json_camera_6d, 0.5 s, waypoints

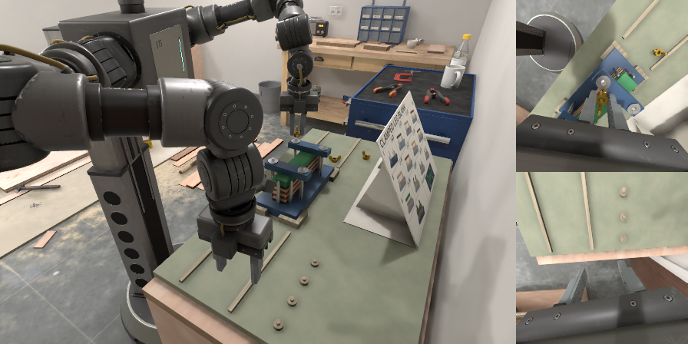R -34 169 523, 2 83 55, 92 21 -35, 57. L 123 -129 944, 2 84 55, 100 1 -5, 20. Base. Camera 600, -2 -84 -54
{"right": {"position": [-0.034, 0.169, 0.523], "rotation": [0.403, -0.513, 0.758, 0.915, 0.208, -0.346], "gripper": 0.057}, "left": {"position": [0.123, -0.129, 0.944], "rotation": [0.046, -0.546, 0.836, 0.999, 0.010, -0.049], "gripper": 0.020}, "base": [0.000, 0.000, 0.000]}

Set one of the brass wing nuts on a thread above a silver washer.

{"right": {"position": [-0.035, 0.174, 0.518], "rotation": [0.425, -0.502, 0.754, 0.905, 0.216, -0.367], "gripper": 0.057}, "left": {"position": [0.122, -0.123, 0.949], "rotation": [0.045, -0.545, 0.837, 0.999, 0.006, -0.049], "gripper": 0.000}, "base": [0.000, 0.000, 0.000]}
